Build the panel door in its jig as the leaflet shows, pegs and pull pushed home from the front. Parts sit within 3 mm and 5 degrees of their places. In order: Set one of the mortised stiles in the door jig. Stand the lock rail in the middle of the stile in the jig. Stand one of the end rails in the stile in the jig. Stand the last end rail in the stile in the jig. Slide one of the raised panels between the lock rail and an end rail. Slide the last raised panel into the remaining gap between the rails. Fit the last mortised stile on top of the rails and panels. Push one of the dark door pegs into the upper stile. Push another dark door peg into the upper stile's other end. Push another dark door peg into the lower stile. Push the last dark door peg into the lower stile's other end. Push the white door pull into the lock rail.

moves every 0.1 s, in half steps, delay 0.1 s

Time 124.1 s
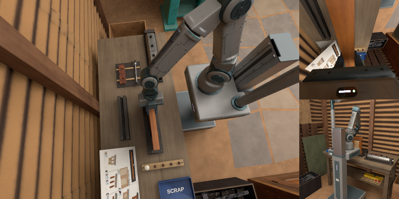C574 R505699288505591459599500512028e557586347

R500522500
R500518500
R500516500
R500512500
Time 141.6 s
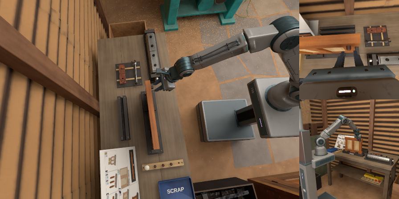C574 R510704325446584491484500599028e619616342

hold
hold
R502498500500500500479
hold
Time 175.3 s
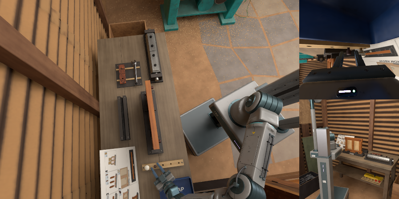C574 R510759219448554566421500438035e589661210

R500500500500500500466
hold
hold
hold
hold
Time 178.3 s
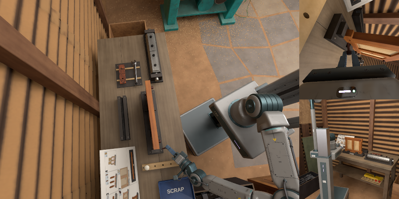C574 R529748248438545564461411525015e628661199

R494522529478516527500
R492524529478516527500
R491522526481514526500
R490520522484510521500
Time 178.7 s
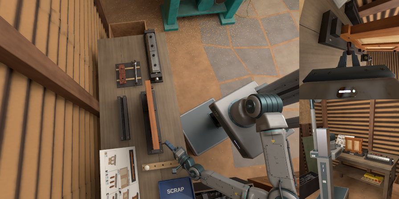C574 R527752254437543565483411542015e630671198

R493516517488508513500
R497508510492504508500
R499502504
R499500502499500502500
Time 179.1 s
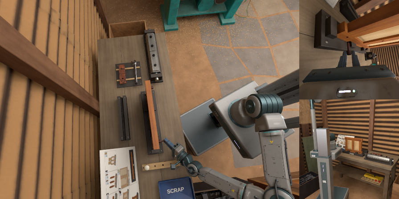C574 R526755257436542564493413550015e630677198

hold
hold
R501500498
hold
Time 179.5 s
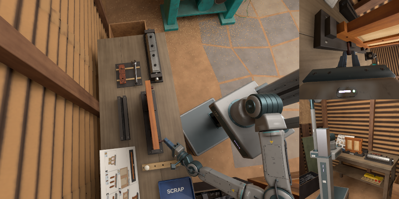C574 R526755257436542564493413550015e631678198

hold
hold
R495500495498500499509
R490500491
R488500492
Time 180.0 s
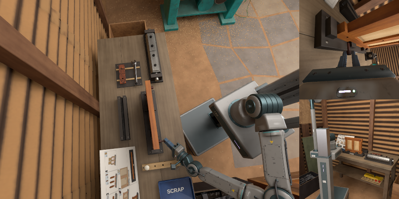C574 R526755256436542564493414550015e630678198

R486500496
R486500498
R484500498
R482500499
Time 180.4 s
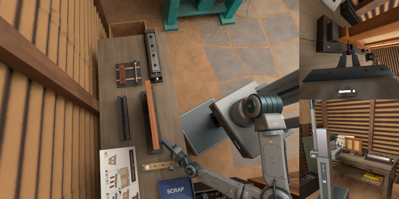C574 R523755255436542564493414550016e627678198

R480500499
R478500496
R478500496500500500509
R480500497
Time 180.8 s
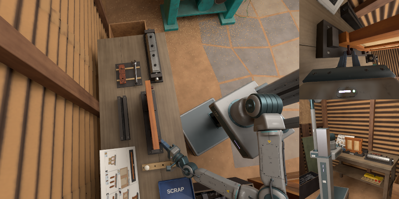C574 R519755255436542564493414550016e624678198

R482500497
hold
hold
R500500500
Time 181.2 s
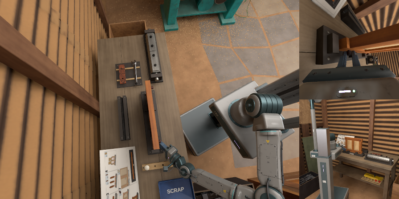C574 R516755254436542564493414550016e621678199

hold
hold
hold
R500500500500500500512
hold
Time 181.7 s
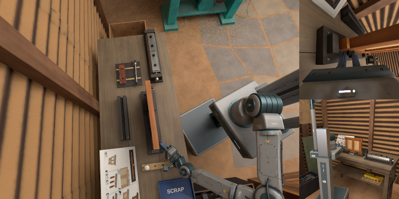C574 R516755254436542564493414550020e621678199

hold
hold
R504500501
R518500503
R530500504
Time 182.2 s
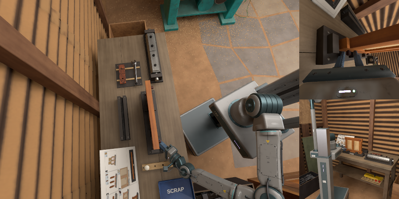C574 R516755254436542564493414550028e621678199

R524498504
R510500503
hold
R500500500
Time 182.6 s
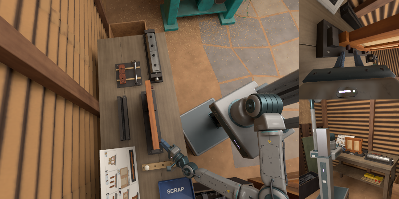C574 R520755255436542564493414550028e625678198

R500498500500500500479
hold
hold
hold
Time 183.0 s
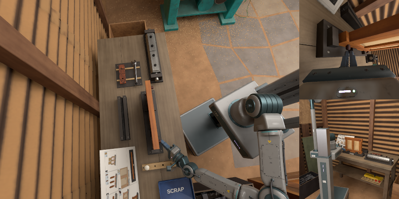C574 R520755255436542564493414550004e625678198

hold
R492500500
R486500498
hold
hold
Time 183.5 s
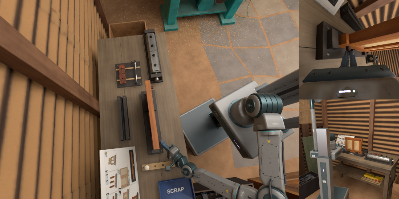C574 R518755255436542564493414550004e624678199

R502500499
R506500500
hold
hold
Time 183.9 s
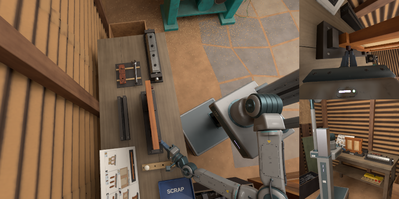C574 R519755255436542564493414550004e625678198

hold
R518500503504498495500
R534498503509494488500
R535496495514488479500
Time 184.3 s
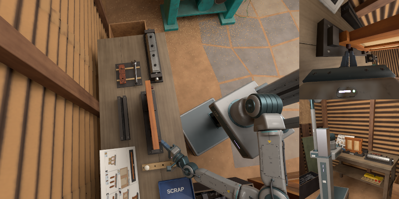C574 R521755255436543564490413549004e625677198

R522494487518486474500
R510490480520486472500
R503486474522484473500
R498484470522484473500
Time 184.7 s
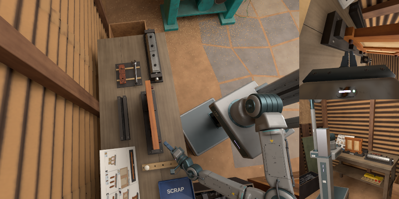C574 R526753251438546563468411533004e626668199

R492484467520484472500
R489484466520484472500
R487484465521484475540
R485484465521484475540
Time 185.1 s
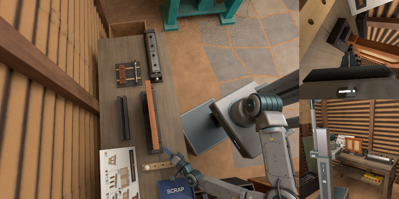C574 R524750245439548563450415517004e622661200

R481486464522484473537
R479486463520484472500
R478486465519484474500
R477486465519482474500
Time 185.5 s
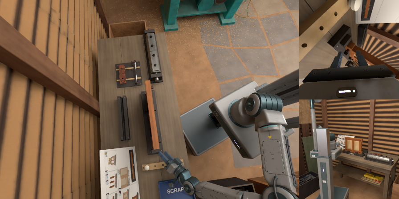C574 R520747236441550564432427495044e613653203

R477490465519482474500
R475492464519482474500
R474494466521482475500
R474496468520482472500
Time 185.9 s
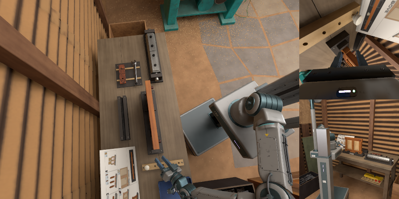C574 R516745230442551564423440478044e607650205

R475500468520482472500
R474502468519482474500
R474506468519482474500
R473510470520482472500
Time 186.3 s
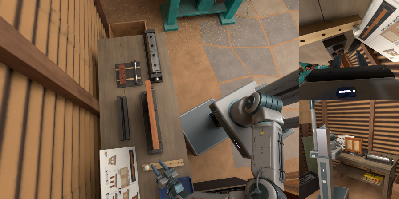C574 R510745223444552564417460460044e599649208

R472512472520482472500
R472514472518482474500
R472516472518484474500
R475516477517486476500
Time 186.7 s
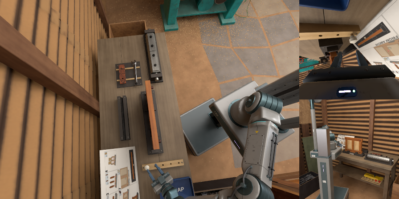C574 R505747217446554565418483446044e591653210

R479516480515488481500
R487512486510490486500
R492506492506494491500
R497502497
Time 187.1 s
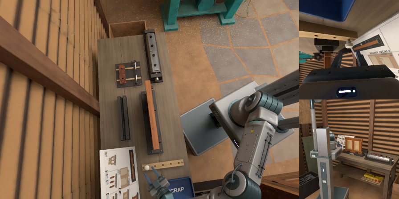C574 R501750213448555566421500438044e584660213

hold
hold
hold
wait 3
R491512512
